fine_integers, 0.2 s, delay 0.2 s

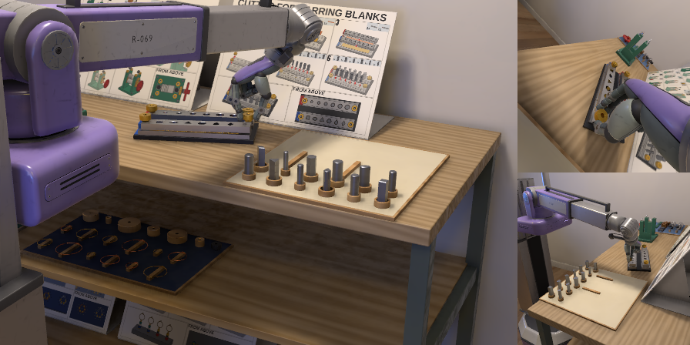R 693 -45 70, -1 -1 -100, -22 98 -1, 19, tips 14 31 122, 24 64 123, 7 65 123, -8 28 64, -17 31 56. Base. Camera -864 -854 626, 83 42 -37, 45 -89 1
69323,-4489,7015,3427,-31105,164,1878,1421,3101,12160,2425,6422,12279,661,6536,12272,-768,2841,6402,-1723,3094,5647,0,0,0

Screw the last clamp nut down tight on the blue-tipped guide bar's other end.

70702,-2899,7081,5958,-30729,128,430,1522,4474,11675,2327,5840,12106,623,5735,11966,-782,2822,6353,-1640,3099,5756,9,-3,-1
